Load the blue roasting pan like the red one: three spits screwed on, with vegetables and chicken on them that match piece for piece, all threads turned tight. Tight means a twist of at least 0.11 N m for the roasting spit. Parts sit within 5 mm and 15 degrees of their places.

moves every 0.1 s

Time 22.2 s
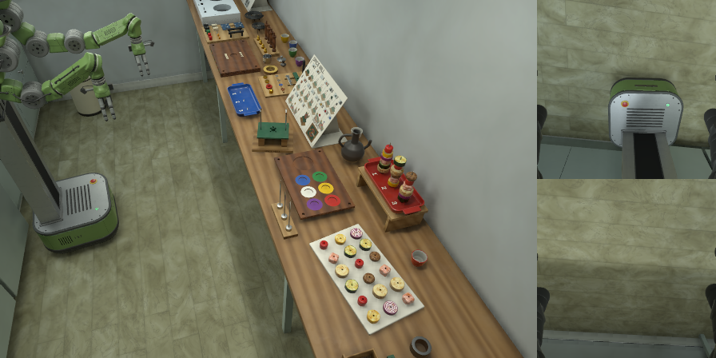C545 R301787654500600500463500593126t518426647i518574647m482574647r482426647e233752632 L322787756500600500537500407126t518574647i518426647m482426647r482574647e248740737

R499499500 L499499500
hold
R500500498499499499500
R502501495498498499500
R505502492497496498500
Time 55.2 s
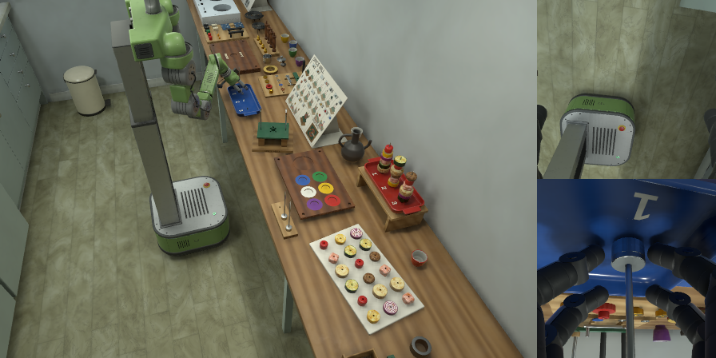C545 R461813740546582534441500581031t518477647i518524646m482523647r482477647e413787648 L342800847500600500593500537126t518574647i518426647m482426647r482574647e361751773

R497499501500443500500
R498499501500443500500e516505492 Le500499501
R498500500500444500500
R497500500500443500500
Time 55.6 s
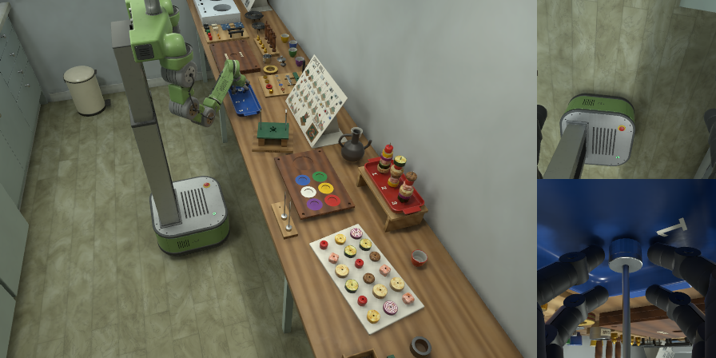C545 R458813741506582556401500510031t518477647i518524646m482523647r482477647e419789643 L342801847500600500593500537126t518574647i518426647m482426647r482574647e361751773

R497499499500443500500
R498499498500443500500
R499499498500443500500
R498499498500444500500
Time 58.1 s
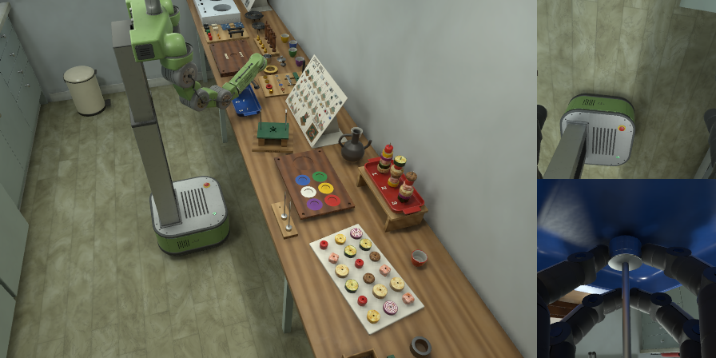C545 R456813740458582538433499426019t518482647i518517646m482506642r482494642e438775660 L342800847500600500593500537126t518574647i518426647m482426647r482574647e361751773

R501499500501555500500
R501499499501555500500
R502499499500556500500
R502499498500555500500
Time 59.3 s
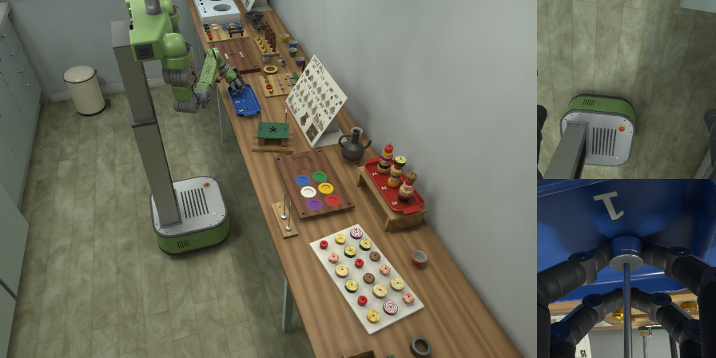C545 R461813738557582497505500600019t518483647i518517646m482506642r482494642e413777662 L342800847500600500593500537126t518574647i518426647m482426647r482574647e361751773

R499498497500543499500
R499498497500531500500t500509497i500488496m500497499r500504499
R499498497501517500500t500503499i500496499m500499500r500501500
Rt500499500i500501500m500501500r500499500
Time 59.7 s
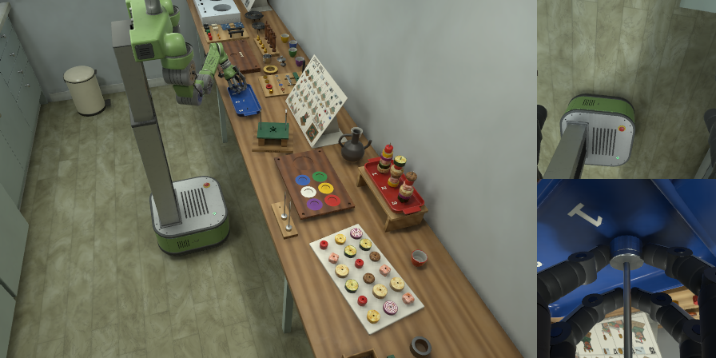C545 R461813737552582476542500591020t518483647i518518646m482507643r482493643e415766676 L342801847500600500593500537126t518574647i518426647m482426647r482574647e361751773

Rt500499500i500501500m500501500
Rt500498500i500501500m500502500r500498500e501510504
Rt500497500i500501500m500502500r500497500
Rt500495500i500504500m500508501r500492501
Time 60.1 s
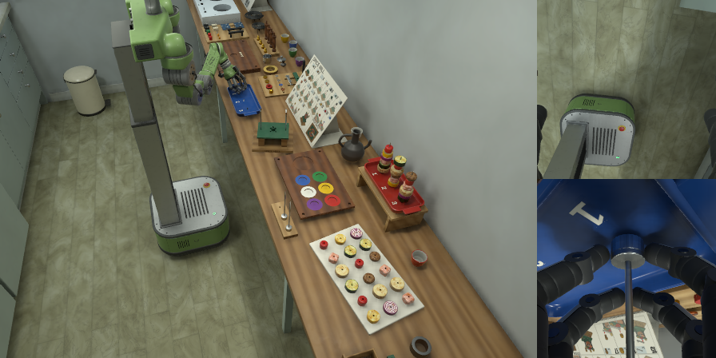C545 R461812737552582476542500591026t518480647i518521647m482509643r482490643e415767676 L342800847500600500593500537126t518574647i518426647m482426647r482574647e361751773

Ri500505499m500511502r500489502
Ri500503500m500511503r500490503
Ri500501500m500508502r500492502
R499499499500498500500i500499501m500505502
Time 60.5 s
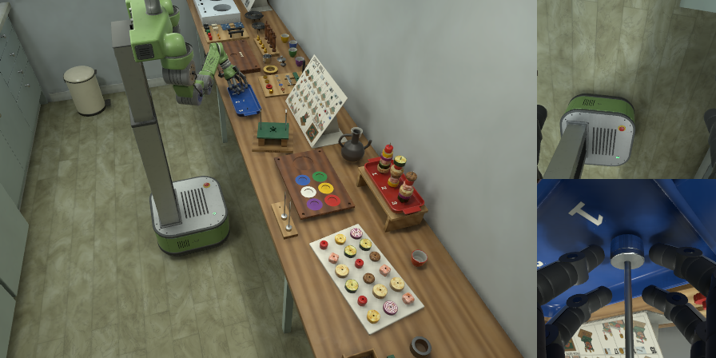C545 R461812737552582476542500591032t518476647i518525647m482521646r482479646e415767676 L342800847500600500593500537126t518574647i518426647m482426647r482574647e361751773

R500499500500489500500i500499500m500503501r500497501
R500500500500477500500
R499500499500463500500
R499500500500452500500m500501500
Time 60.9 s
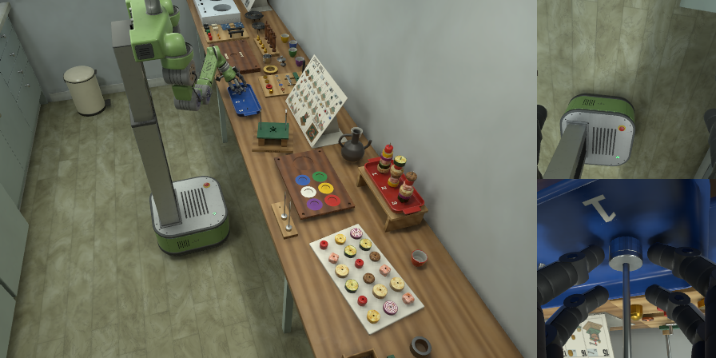C545 R461813738557582500501500600031t518476647i518524647m482523647r482477647e413775666 L342801847500600500593500537126t518574647i518426647m482426647r482574647e361751773

R500499500500446500500
R500499500500445500500
R499499501500445499500
R498499502500446499500
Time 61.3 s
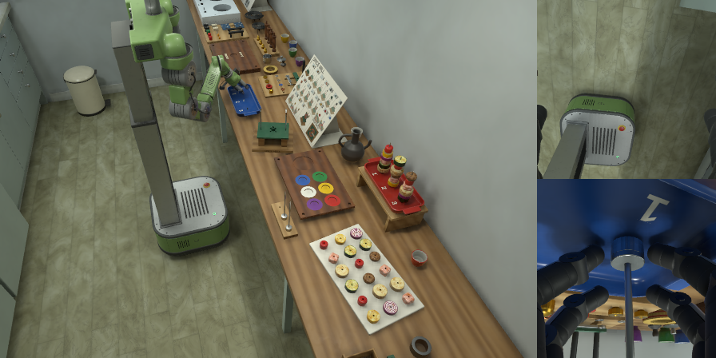C545 R461813740543582537435499576032t518476647i518524647m482524647r482477647e413785646 L342800847500600500593500537126t518574647i518426647m482426647r482574647e361751773

R498499501500446500500
R498499500500445500500
R498500500500445500500
R498500499500446500500
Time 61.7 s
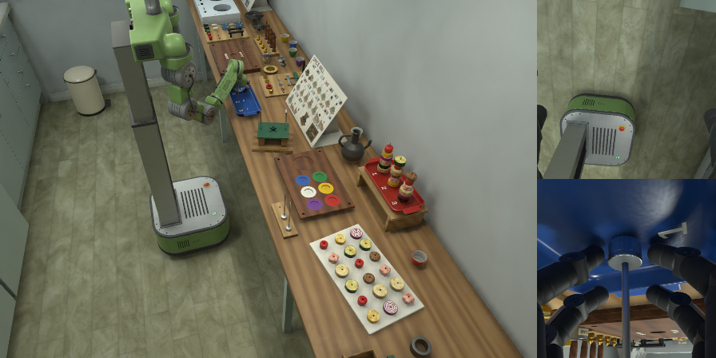C545 R458813741497582557400500496032t518476647i518524647m482524647r482477647e419786643 L342800847500600500593500537126t518574647i518426647m482426647r482574647e361751773

R498499499501446500500
R498499498500445500500
R498500498500445500500
R498499498500445500500
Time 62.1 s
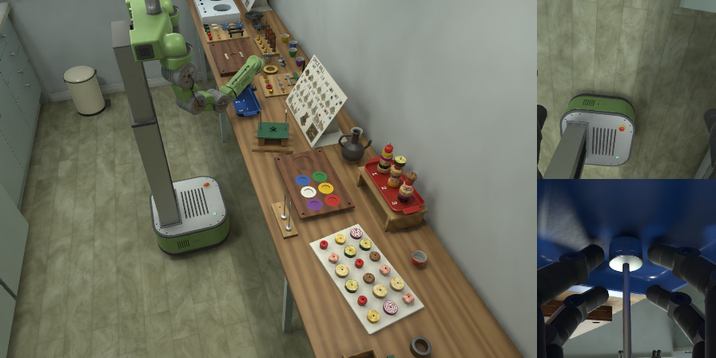C545 R456813740456582537435500424032t518476647i518524647m482524647r482477647e434777655 L342800847500600500593500537126t518574647i518426647m482426647r482574647e361751773

R498498497500446500500
R498498497500448500500
R498498497500457500500
R499498497500469499500t500504500i500497500m500497500r500503500
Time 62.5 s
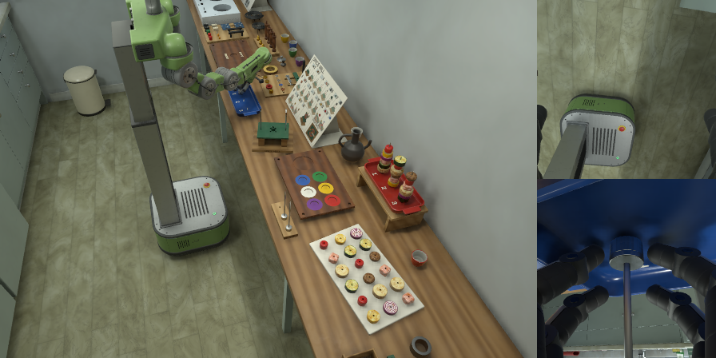C545 R455813739442581500500500400031t518477647i518523646m482524647r482477647e446758674 L342801847500600500593500537126t518574647i518426647m482426647r482574647e361751773

R499498497500484499500t500509500i500492500m500492500r500508500
Rt500502500i500498500m500498500r500502500
Rt500505498i500492498m500492498r500508498
Rt500509496i500487495m500488495r500512495
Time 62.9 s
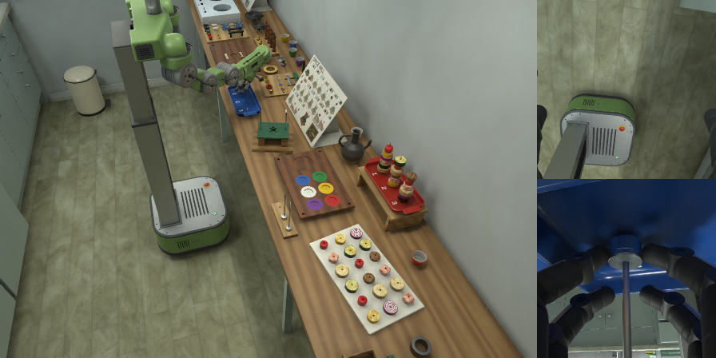C545 R455813738443582495509500400023t518481647i518519646m482518646r482482646e447754678 L342800847500600500593500537126t518574647i518426647m482426647r482574647e361751773

Rt500512495i500484494m500485494r500515494
hold
Rt500513495i500484494m500494498r500506498
Rt500512496
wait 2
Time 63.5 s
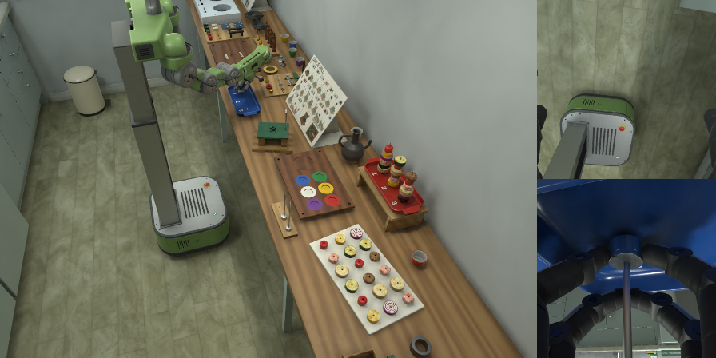C545 R455813738443582495508500400020t518482646i518518646m482507642r482494642e447754678 L342800847500600500593500537126t518574647i518426647m482426647r482574647e361751773

R500499499500511499500
R500499499500524499500
R500499499501538500500
R500499500501548500500
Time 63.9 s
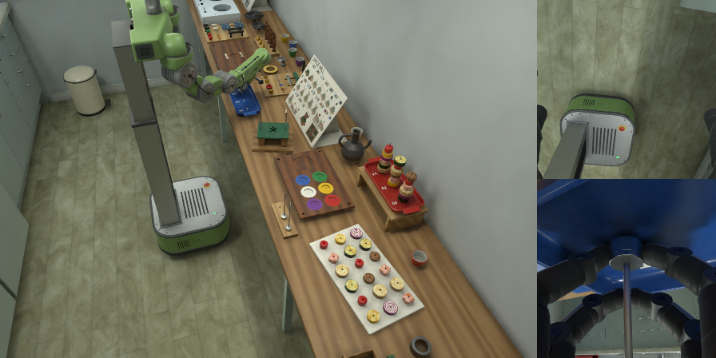C545 R456813739444582509484499401019t518483646i518518646m482507642r482494642e443763669 L342801847500600500593500537126t518574647i518426647m482426647r482574647e361751773

R500498500500553501500
R500499500500555501500
R501499500500554500500
R501499500500554500500
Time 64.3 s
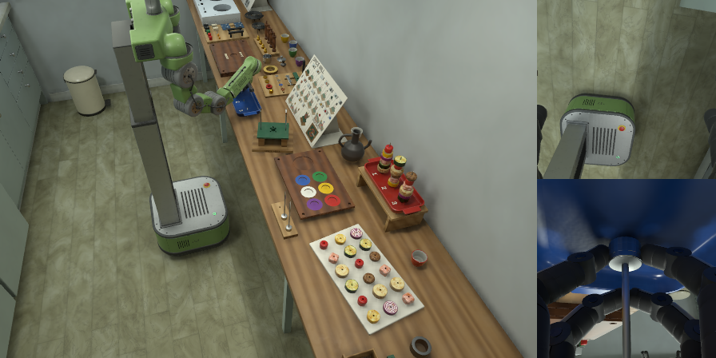C545 R457813741471583549413500450019t518482647i518517646m482507642r482494642e429779650 L342800847500600500593500537126t518574647i518426647m482426647r482574647e361751773

R501499500501554500500
R502499499501555500500
R502499498500555500500
R502499498500554499500e482503501
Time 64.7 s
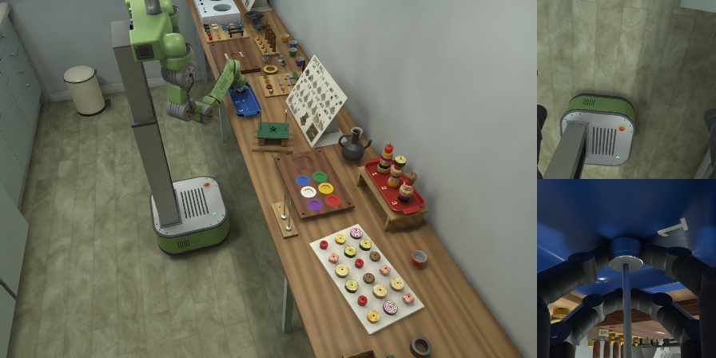C545 R459813741516583554404499529019t518483646i518517646m482507642r482494642e416785641 L342800847500600500593500537126t518574647i518426647m482426647r482574647e361751773

R501499498500554499500
R501498498500554500500
R502498497500554500500
R501498497500555500500
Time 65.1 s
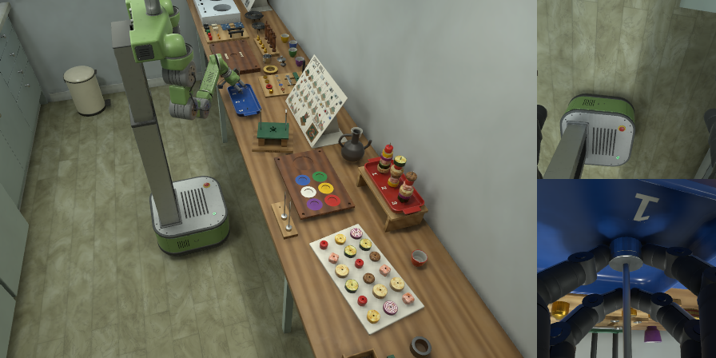C545 R461813740550583526454500589019t518483646i518517646m482507642r482494642e412781651 L342800847500600500593500537126t518574647i518426647m482426647r482574647e361751773

R501499497500555499500
R500498496501553499500
R500498496501543500500
R500498497500531500500t500508497i500488496m500497499r500503499
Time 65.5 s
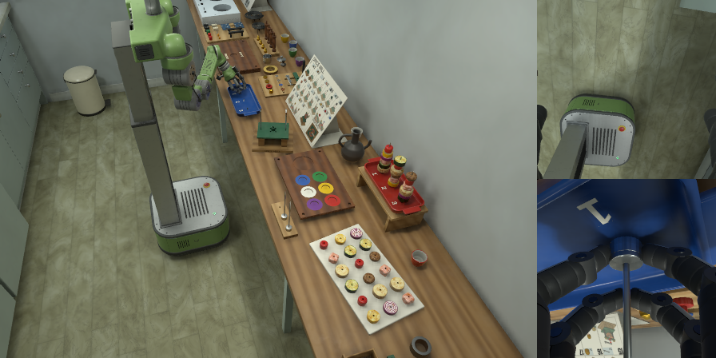C545 R461813738555582485527500596018t518483646i518517646m482507642r482494642e414768671 L342801847500600500593500537126t518574647i518426647m482426647r482574647e361752773

R500497497500517500500t500503499i500496499m500499500r500501500
Rt500499500i500501500m500501500r500499500
Rt500499500i500501500m500501500r500499500
R500499498t500498500i500501500m500502500r500498500
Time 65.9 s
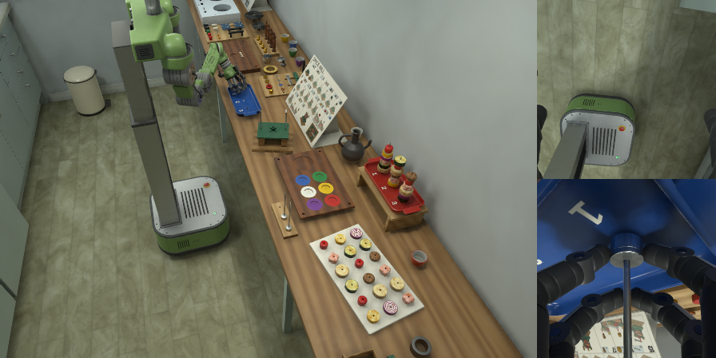C545 R461812737553582476541500591023t518481647i518520646m482508642r482493643e415764675 L342800847500600500593500537126t518574647i518426647m482426647r482574647e361752773

Rt500498500i500501500m500503500r500497500
Rt500496500i500504500m500508501r500492501
Ri500505500m500510503r500489503
Ri500503500m500510503r500489503
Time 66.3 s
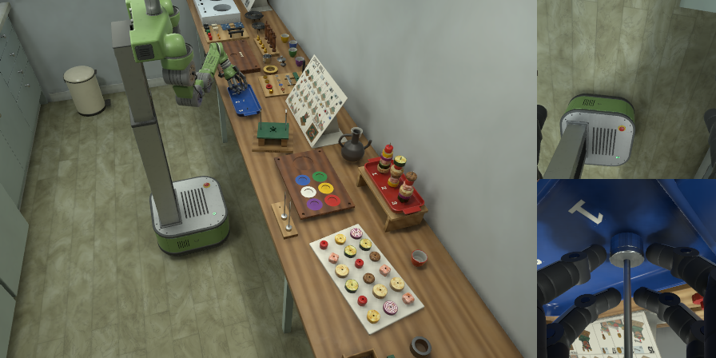C545 R461812737553582476541500591029t518478647i518522647m482513643r482488643e415764675 L342800847500600500593500537126t518574647i518426647m482426647r482574647e361751773

Ri500500499m500508503
R499499498501498500500i500499500r500495502
R499499499501489500500m500503501r500497501
R500500500500477500500
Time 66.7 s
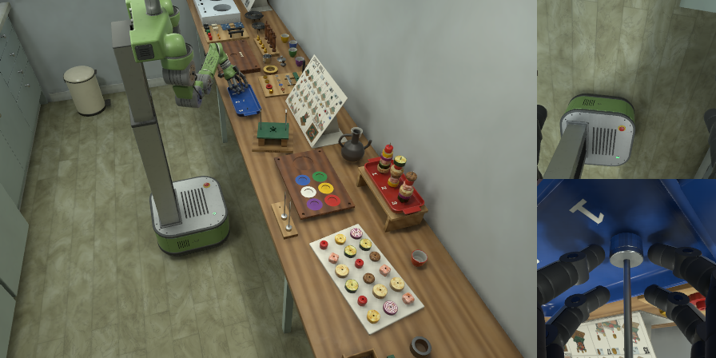C545 R461812737553582479538499593031t518477647i518524646m482522646r482478646e414766673 L342800847500600500593500537126t518574647i518426647m482426647r482574647e361751773

R500500500500463500500
R499500500500452500500m500501500
R499500500500447500500
R499499500500446500500
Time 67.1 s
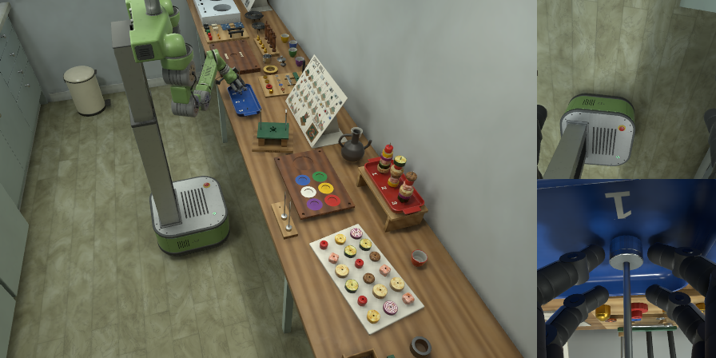C545 R461813739554583517470499595031t518477647i518524647m482523647r482477647e412779654 L342800847500600500593500537126t518574647i518426647m482426647r482574647e361751773

R499499501500446499500
R499500502500446499500
R498500501500446499500
R498499500500446500500
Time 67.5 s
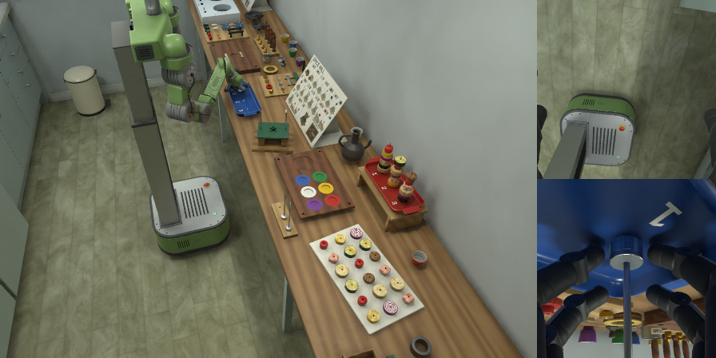C545 R460813741525582551411500545031t518477647i518524647m482524647r482477647e415784641 L342800847500600500593500537126t518574647i518426647m482426647r482574647e361751773

R498499500500446500500
R498500499500446500500
R498500498500445500500
R498499498500445500500
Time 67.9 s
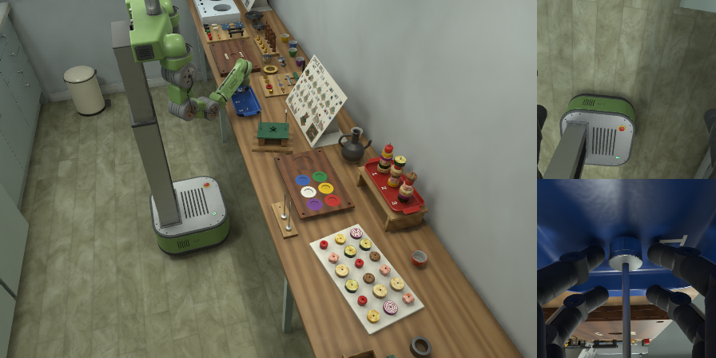C545 R457813741481582553406500467031t518477647i518524647m482524647r482477647e426780647 L342800847500600500593500537126t518574647i518426647m482426647r482574647e361751773

R498499498500445500500
R498499498500446500500
R498498498500447500500
R498498497500448500500
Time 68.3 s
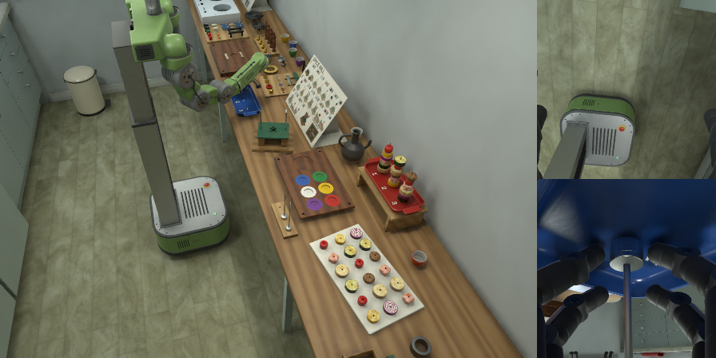C545 R456813740448582523460500409031t518477647i518524647m482524647r482477647e441766664 L342800847500600500593500537126t518574647i518426647m482426647r482574647e361751773

R498498497500457500500
R498498497500470499500t500503500i500497500m500497500r500503500
R499498497500484499500t500505500i500492500m500491500r500508500
R499498498t500505500i500490500m500490500r500510500
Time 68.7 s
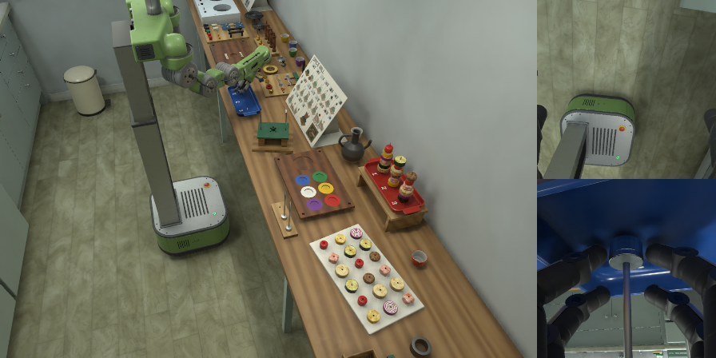C545 R455813738443582496506499400025t518480647i518521647m482520647r482480647e447753677 L342801847500600500593500537126t518574647i518426647m482426647r482574647e361751773

Rt500505500i500495500m500495500r500505500
Rt500502499i500498499
Rt500506498i500492497m500494498r500505498
Rt500510496i500486494m500488495r500511495
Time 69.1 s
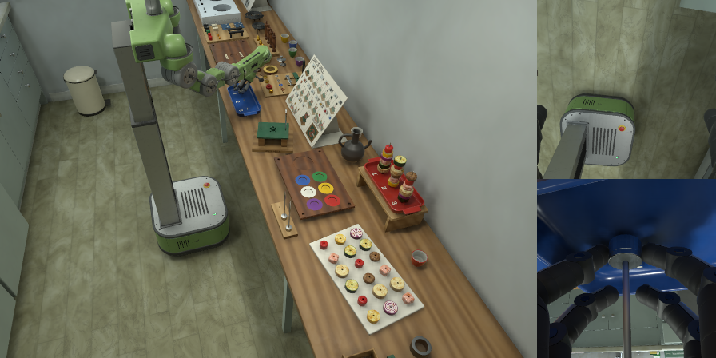C545 R455813738443582496507499400021t518481647i518518647m482514646r482486646e447753678 L342800847500600500593500537126t518574647i518426647m482426647r482574647e361751773

Rt500513495i500482492m500485493r500514493
Rt500512495i500482493m500490495r500510495
Rt500512495i500482493m500493497r500507497
hold
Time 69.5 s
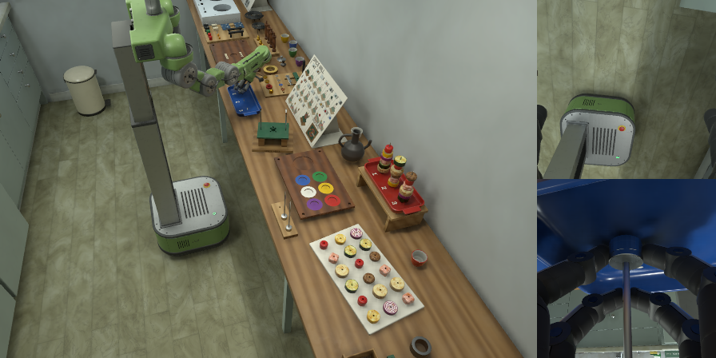C545 R455813738443582496507499400019t518483646i518517646m482506643r482494642e447753678 L342800847500600500593500537126t518574647i518426647m482426647r482574647e361751773

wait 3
R500498498
hold
R500498499
hold
hold
R500498499500511500500e497515488
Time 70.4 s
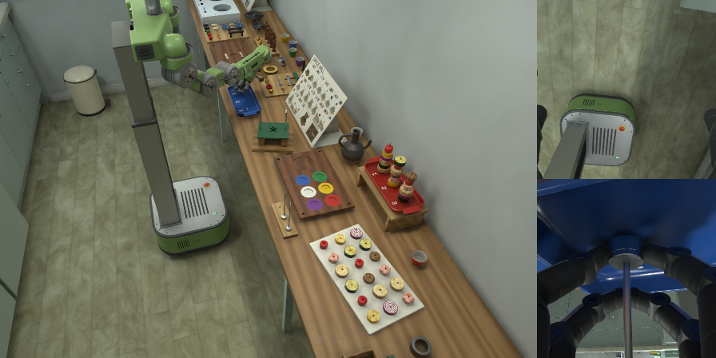C545 R455813738443582496507499400019t518483646i518517646m482506643r482494643e447753678 L342800847500600500593500537126t518574647i518426647m482426647r482574647e361751773

R500498500500524500500
R500498500501538499500
R501498500501548499500
R501498500500553500500
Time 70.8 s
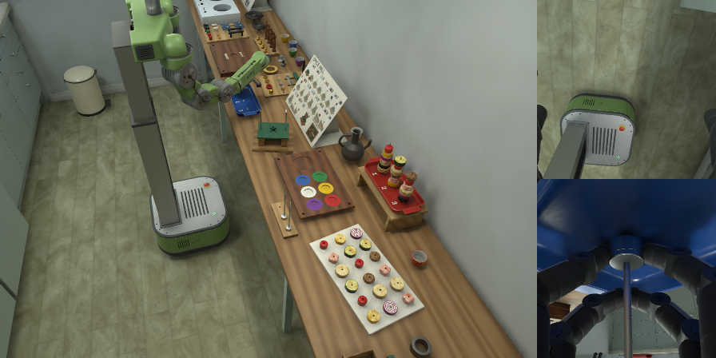C545 R456813740452583529448500415019t518483646i518518647m482506643r482494643e440768663 L342800847500600500593500537126t518574647i518426647m482426647r482574647e361751773

R501498500500554501500
R502498500501554500500
R502498499501554500500
R502498499500554500500
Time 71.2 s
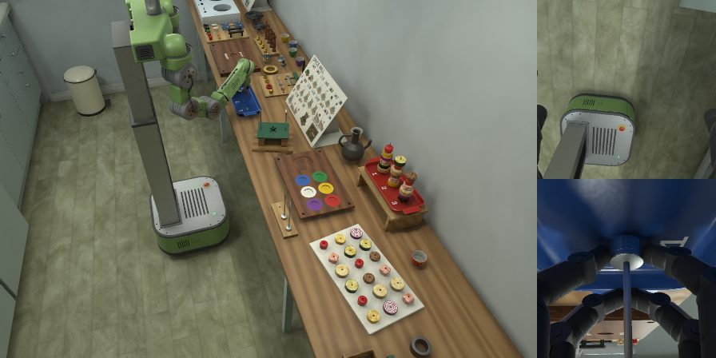C545 R458813741488582555402499479019t518483646i518517647m482506643r482494643e425781647 L342800847500600500593500537126t518574647i518426647m482426647r482574647e361751773

R502498499500554500500
R501498498500554499500
R501498497501553499500
R501498497501554499500
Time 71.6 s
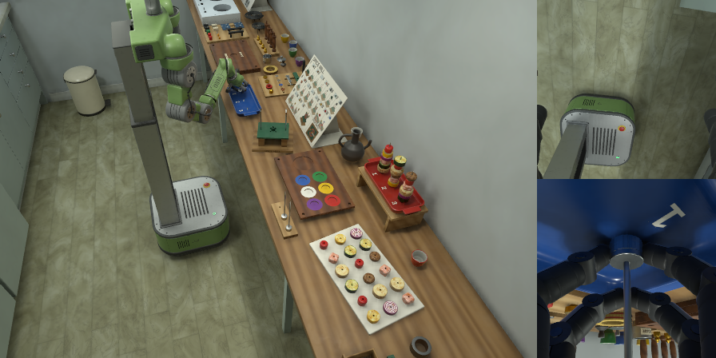C545 R460813741531582548417499556019t518483646i518518647m482506643r482494643e415784641 L342800847500600500593500537126t518574647i518426647m482426647r482574647e361751773

R501498497500554500500
R501498497500554500500
R500498497500553500500
R500498496500554500500
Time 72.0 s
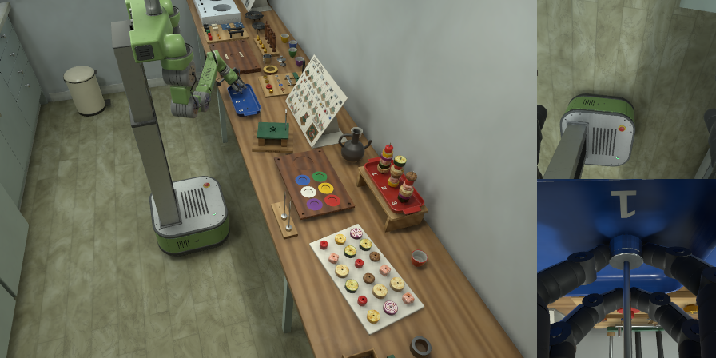C545 R461813739556582511482500598019t518483646i518517647m482506643r482494643e412778655 L342800847500600500593500537126t518574647i518426647m482426647r482574647e361752773

R500498496500552500500
R499497497500543500500
R499497497500531500500t500509497i500486495m500495498r500505498
R499497497501517500500t500503499i500495498m500498499r500502499
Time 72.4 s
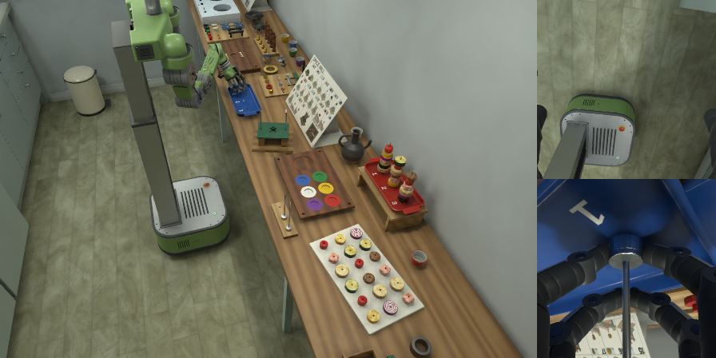C545 R461813737554582480535500594019t519483646i518517647m482506643r482494643e414764673 L342801847500600500593500537126t518574647i518426647m482426647r482574647e361752773

Rt500500499i500501500m500501500r500499500e502500508
Rt500499500i500501500m500501500r500499500
Rt500499500i500502500m500502500r500498500
Rt500498500i500502500m500502500r500498500
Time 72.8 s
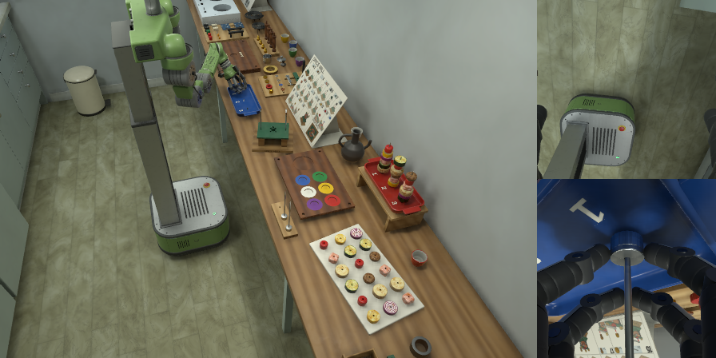C545 R461812737553582478539499592024t519481647i518520647m482507643r482492643e415764675 L342800847500600500593500537126t518574647i518426647m482426647r482574647e361752773

Rt500495500i500504500m500508501r500492501
Rm500512502r500489502
Rt500498500i500502500m500512503r500489503
Rm500508502r500492502
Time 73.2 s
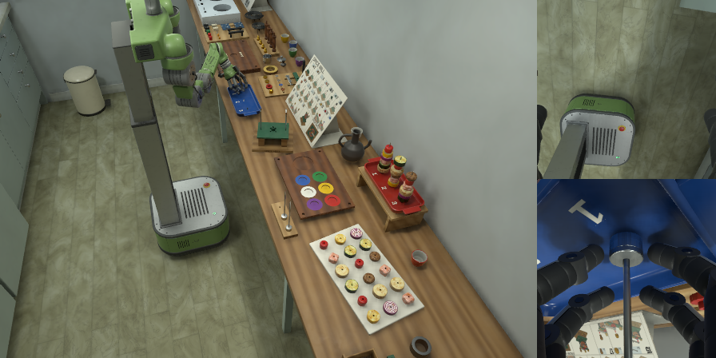C545 R461812737553582478539500592032t519476647i518524647m482520646r482481645e415764675 L342800847500600500593500537126t518574647i518426647m482426647r482574647e361752773

R500499499500498500500m500505501
R500499499500489500500r500497501
R499500500500477500500
R499501500500464500500
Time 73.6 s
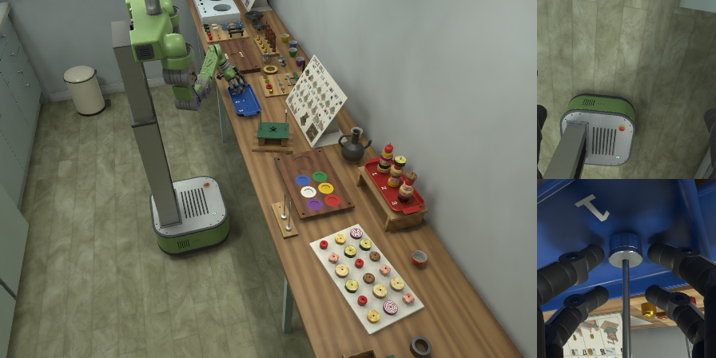C545 R461812738556582491516500599032t519476647i518524647m482523646r482477647e414768670 L342801847500600500593500537126t518574647i518426647m482426647r482574647e361752773

R500500500500453500500
R500499500500448500500
R499499500500446500500
R498499501500446500500
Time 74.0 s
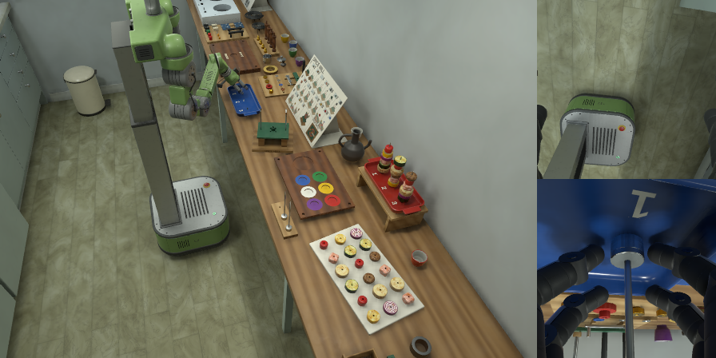C545 R461812740546583533443499582032t519477647i518524647m482523646r482477647e413780649 L342800847500600500593500537126t518574647i518426647m482426647r482574647e361751773

R498499502500447499500
R498500501500447499500
R498500500500447500500
R498500500500446500500
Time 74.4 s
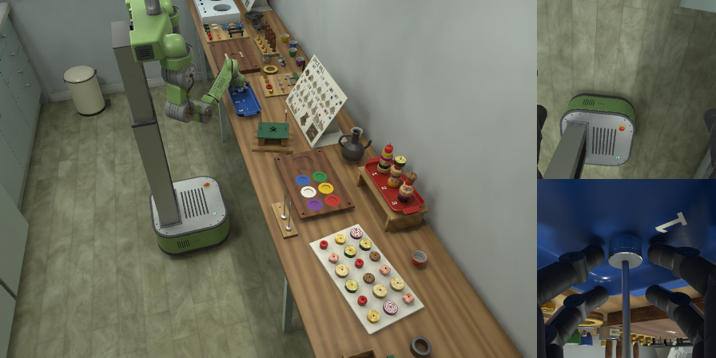C545 R459812741515583554404500527032t519477647i518524647m482523646r482477647e416783641 L342800847500600500593500537126t518574647i518426647m482426647r482574647e361751773

R498499499501446500500
R498499499500447500500
R498499499500446500500
R498499498500446500500
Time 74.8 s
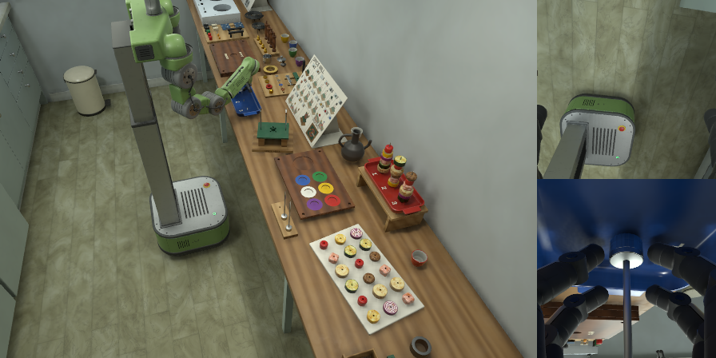C545 R457813741466582546419500441032t519477647i518524647m482523646r482477647e429777650 L342800847500600500593500537126t518574647i518426647m482426647r482574647e361752773

R498499497500446500500
R498499497500447500500
R498498497500449500500
R499497497500458500500
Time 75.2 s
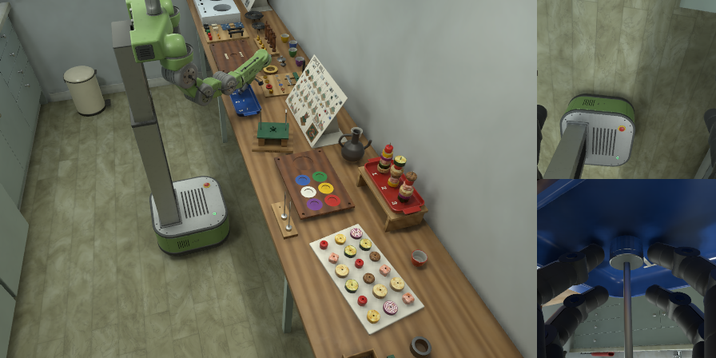C545 R456813739443582509484500401031t519477647i518524647m482523646r482477647e444761669 L342800847500600500593500537126t518574647i518426647m482426647r482574647e361752773

R499497498500470499500t500503500i500496500m500498501r500503500
R499498498500485499500t500508500i500494500m500493501r500508500
R499498498500495499500t500510500i500494500m500490500r500510500
Rt500505500i500497500m500494500r500505500
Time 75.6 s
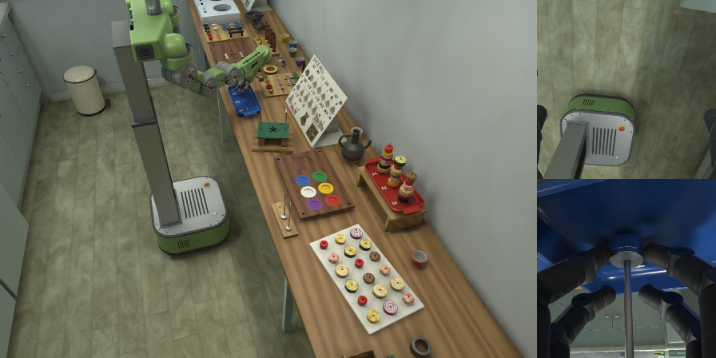C545 R456812739443582497504499400022t519482647i518520647m482518647r482483647e447753677 L342800847500600500593500537126t518574647i518426647m482426647r482574647e361752773

Rt500502499i500497499m500498499r500501499
Rt500506497i500490496m500494497r500506497
Rt500511496i500484494m500488495r500512495e499505499
Rt500513495i500482493m500486494r500514494
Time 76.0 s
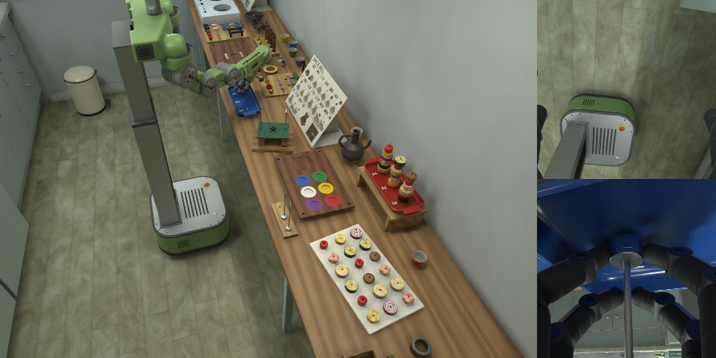C545 R456813738443582497504499400020t519483647i518518647m482507643r482493643e447753677 L342800847500600500593500537126t518574647i518426647m482426647r482574647e361752773

hold
Rt500513495i500482493
Rr500506498
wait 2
R500499499500511500500
R500499499500524500500
